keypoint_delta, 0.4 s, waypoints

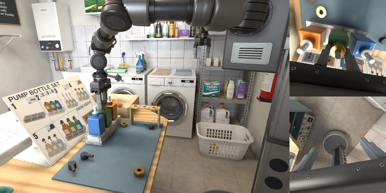R 393 122 1226, 1 100 0, 86 0 51, 110. L -207 299 776, 0 100 -1, -28 -1 -96, 36. Base. Camera 453, 0 32 95, 100 1 0

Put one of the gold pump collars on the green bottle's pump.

R500499501 L500502501477501535526500457 B500500501
